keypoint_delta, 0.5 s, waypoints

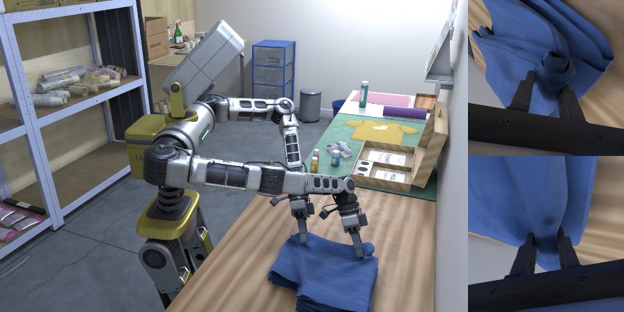R 368 811 972, 21 84 -49, 34 41 85, 27. L 207 814 1045, 7 75 -66, 28 62 73, 31. Base. Camera 893, -1 44 90, 100 3 0

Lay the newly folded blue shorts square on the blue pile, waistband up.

R501498502497494490505505512 L500496505502507508497496494 B500500500
